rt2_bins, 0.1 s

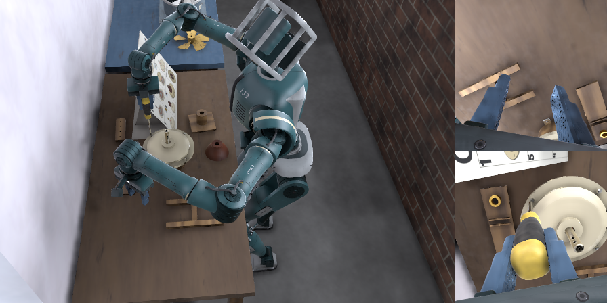R 479 -31 262, 1 0 -100, -99 -16 -1, 29. L 455 391 281, 0 -1 -100, 82 -58 1, 46. Base. Camera 221 1126 1371, -3 -64 -76, -100 1 3

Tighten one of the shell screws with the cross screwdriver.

0 128 128 128 128 128 94 255 128 128 128 128 128 128 149 128 128 128
